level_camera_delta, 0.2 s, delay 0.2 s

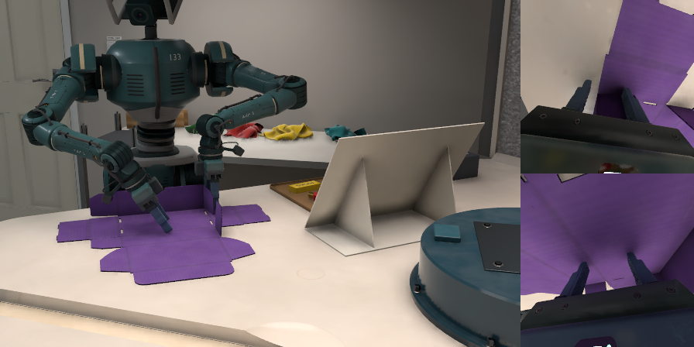R -244 524 1435, 50 86 13, -25 0 97, 69. L -135 516 1583, 1 100 -5, 27 -5 -96, 56. Base. Camera 542, 0 27 96, 100 1 0

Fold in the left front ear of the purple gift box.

R499509501500500501501 L460501493506500502454 B500500500
